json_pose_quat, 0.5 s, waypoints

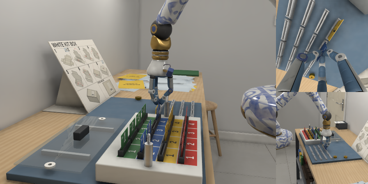R 493 -116 63, 1 1 -100, 100 0 1, 3, tips 0 -10 147, 8 5 147, -7 5 147. Base. Camera 360 818 298, 21 -95 -21, -97 -22 2
{"arm": {"position": [0.493, -0.116, 0.063], "rotation": [0.002, -0.706, -0.709, -0.005], "gripper": 0.003, "thumb": [0.000, -0.010, 0.147], "index": [0.008, 0.005, 0.147], "middle": [-0.007, 0.005, 0.147]}, "base": [0.000, 0.000, 0.000]}

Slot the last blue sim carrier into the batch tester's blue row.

{"arm": {"position": [0.488, -0.070, 0.145], "gripper": 0.001, "thumb": [0.000, 0.002, 0.141], "index": [-0.006, -0.004, 0.137], "middle": [0.007, -0.004, 0.137]}}
